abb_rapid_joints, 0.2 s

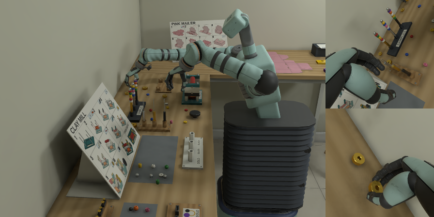R joints 92 42 -54 59 86 -75 40, 752 -151 31, 0 0 -100, 96 29 0, 19, tips 14 24 104, 20 56 105, 5 56 105. L joints 81 120 -40 114 144 -80 24, 453 361 228, 0 0 -100, -90 43 0, 40, tips 12 -13 104, 20 -66 105, 5 -66 105. Torso joints 128. Base. Camera 357 1729 783, 10 -90 -43, -99 -10 -2
T_ROB_R: MoveAbsJ [92.0,41.9,-54.1,58.8,86.2,-74.6,39.9], vmax, fine, tool0;
T_ROB_R: g_MoveTo 19.0;
T_ROB_R: Set_thumb [13.7,24.4,103.7];
T_ROB_R: Set_index [20.4,55.8,105.0];
T_ROB_R: Set_middle [4.7,56.2,105.2];
T_ROB_L: MoveAbsJ [81.4,119.6,-39.8,113.8,143.7,-80.1,24.2], vmax, fine, tool0;
T_ROB_L: g_MoveTo 40.3;
T_ROB_L: Set_thumb [12.5,-13.0,104.2];
T_ROB_L: Set_index [19.8,-65.8,104.7];
T_ROB_L: Set_middle [5.0,-65.9,105.1];
Set_torso [128.0];
Set_base [0.0,0.0,0.0];

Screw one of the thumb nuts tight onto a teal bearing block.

T_ROB_R: MoveAbsJ [90.3,47.2,-53.0,73.1,90.2,-78.5,42.1], vmax, fine, tool0;
T_ROB_R: g_MoveTo 4.1;
T_ROB_R: Set_thumb [13.7,45.4,95.7];
T_ROB_R: Set_index [18.1,45.1,101.3];
T_ROB_R: Set_middle [4.8,44.7,100.2];
T_ROB_L: g_MoveTo 39.9;
T_ROB_L: Set_thumb [12.6,-12.8,104.0];
T_ROB_L: Set_index [19.7,-66.2,104.7];
T_ROB_L: Set_middle [5.0,-66.1,105.1];
Set_base [0.0,0.1,0.0];
